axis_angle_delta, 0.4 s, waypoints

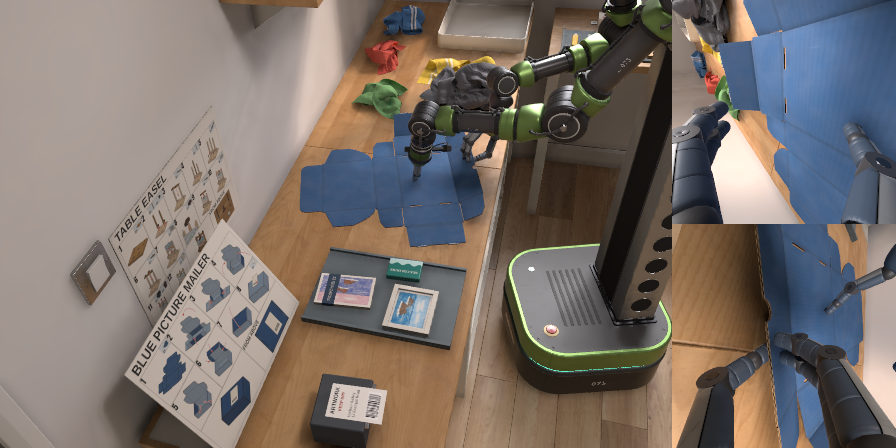R 408 -111 36, 67 34 -66, 70 -1 71, 0, tips 0 -17 143, 12 -2 144, -12 1 145. L 560 -106 74, 1 -76 -66, 12 65 -75, 126, tips 0 76 143, 12 -68 147, -12 -68 147. Base. Camera 713 1349 1221, 5 -72 -70, -100 2 -10

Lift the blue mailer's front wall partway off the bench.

right position: 0.0 0.0 0.0; rotation: 0.04 0.95 -0.32 0.2; thumb: 0.0 1.0 -0.4; index: 0.0 -0.5 -0.2; middle: 0.0 -1.0 -0.5
left position: -0.1 0.0 0.6; rotation: -0.87 0.46 0.18 1.1; gripper: 12.2; thumb: 0.0 -0.6 0.2; index: 0.0 0.0 -0.1; middle: 0.0 0.0 0.0
base: 0.0 0.0 0.0
